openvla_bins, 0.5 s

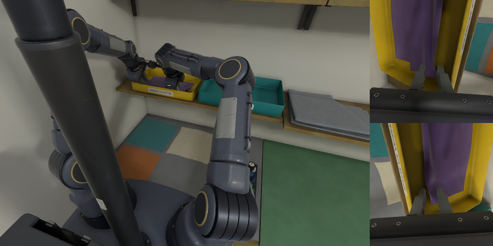R -33 -170 925, 16 37 91, 28 -91 32, 22. L -204 -209 970, 16 37 91, -29 90 -32, 22. Base. Camera 819, 1 -78 -62

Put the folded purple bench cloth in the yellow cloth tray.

132 111 124 129 127 129 50 132 107 136 124 127 129 3 128 128 128
